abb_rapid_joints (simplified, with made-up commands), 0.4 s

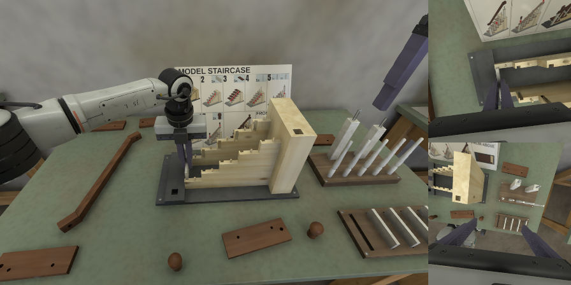R joints 138 60 -113 86 -68 111 25, 429 -400 1062, 0 0 -100, 0 -100 0, 128. L joints 86 9 -91 62 -93 87 51, 558 44 790, 1 0 -100, -3 -100 0, 7. Torso joints 261. Base. Head -5 42. Camera 153 -7 1236, 74 -6 -67, -8 -100 0
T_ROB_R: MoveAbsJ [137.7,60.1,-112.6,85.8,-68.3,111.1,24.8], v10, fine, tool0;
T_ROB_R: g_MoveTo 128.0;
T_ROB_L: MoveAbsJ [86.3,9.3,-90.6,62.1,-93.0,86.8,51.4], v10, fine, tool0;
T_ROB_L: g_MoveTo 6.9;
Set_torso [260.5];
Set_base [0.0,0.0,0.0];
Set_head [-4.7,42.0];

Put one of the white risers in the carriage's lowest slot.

T_ROB_L: MoveAbsJ [84.6,9.1,-91.4,61.5,-93.9,85.1,51.1], v50, fine, tool0;
T_ROB_L: g_MoveTo 0.0;
